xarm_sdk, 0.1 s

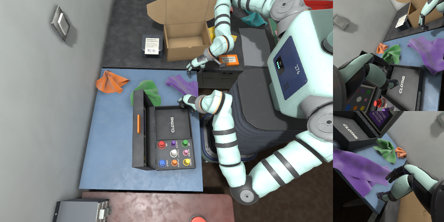R 371 -168 86, 0 0 -100, 100 9 0, 40, tips 13 13 105, 18 65 106, 3 66 106. L 430 69 172, 0 0 -100, -82 58 0, 30, tips 13 -18 104, 17 -60 105, 4 -60 106. Base. Camera 538 379 870, -2 -39 -92, -100 1 2
right.set_servo_cartesian([370.8, -168.4, 86.4, 179.9, -0.2, 95.1])
right.set_gripper_position(421)
right.move_thumb(12.8, 13.1, 104.7)
right.move_index(17.7, 65.5, 105.5)
right.move_middle(3.4, 65.8, 105.6)
left.set_servo_cartesian([430.5, 69.5, 172.4, -180.0, 0.1, -125.2])
left.set_gripper_position(313)
left.move_thumb(12.8, -18.0, 104.4)
left.move_index(17.4, -60.3, 105.3)
left.move_middle(3.6, -60.4, 105.5)
base.move(0.0, 0.0, 0.0)

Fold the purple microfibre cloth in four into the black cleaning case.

right.set_servo_cartesian([378.7, -171.7, 81.9, 179.5, 0.0, 98.2])
right.set_gripper_position(317)
right.move_thumb(12.8, 17.6, 104.2)
right.move_index(17.7, 61.5, 105.0)
right.move_middle(3.4, 62.8, 105.1)
left.set_servo_cartesian([430.4, 69.5, 172.4, -180.0, 0.1, -125.2])
left.set_gripper_position(310)
left.move_thumb(12.9, -17.9, 104.4)
left.move_index(17.3, -60.2, 105.3)
base.move(0.0, -0.1, 0.0)
